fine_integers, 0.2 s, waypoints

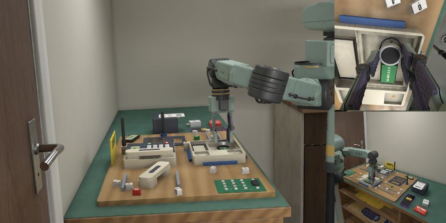R 532 -61 63, 0 8 -100, -100 -9 0, 38. Base. Camera 745 1412 436, -1 -98 -18, -100 2 -5
53165,-6071,6338,-22733,20839,852,3775,0,0,0

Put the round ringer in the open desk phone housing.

53191,-6316,5068,-22511,20590,1282,3208,2,-4,1
